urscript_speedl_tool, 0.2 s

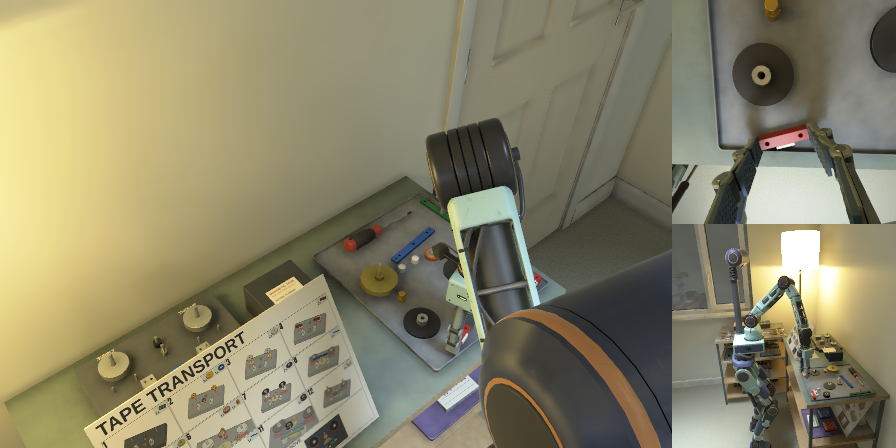R 245 1019 748, 0 100 0, 55 0 83, 63. Base. Camera 1056, 0 70 72, 100 0 0

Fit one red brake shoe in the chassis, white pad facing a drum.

speedl(in_tool([0.006, 0.000, -0.054, 0.00, 0.00, -0.02]), a=5)
rq_move(149)
set_base([0.000, 0.000, 0.00])
